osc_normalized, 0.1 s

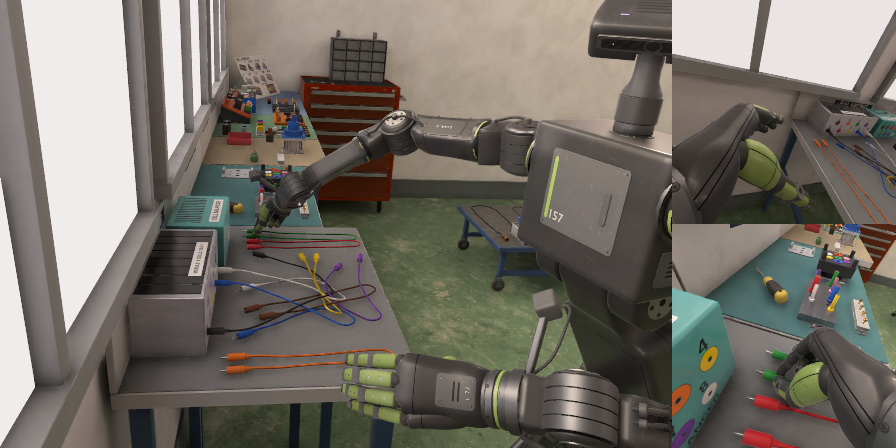R 472 -722 19, 43 -14 -89, -30 -95 1, 0, tips 16 40 121, 17 53 123, 6 44 72, -10 40 64, -21 39 58. L 526 162 191, -2 -85 -53, -96 17 -23, 96, tips 15 12 123, 21 -106 124, 4 -106 125, -13 -107 122, -28 -104 102. Base. Camera 833 654 602, -37 -86 -36, -92 38 6

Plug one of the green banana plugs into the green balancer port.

[0.000, 0.000, 0.000, 0.000, 0.000, 0.000, 0.83, -0.001, -0.009, 0.000, -0.001, 0.010, 0.002, 0.000, 0.000, 0.000, 0.000, 0.000, 0.000, 0.000, 0.000, 0.000, 0.000, 0.000, 0.000, 0.000, 0.000, 0.000, -1.00, 0.000, 0.000, 0.000, 0.000, 0.000, 0.000, 0.000, 0.000, 0.000, 0.000, 0.000, 0.000, 0.000, 0.000, 0.000, 0.000, 0.000, 0.000]
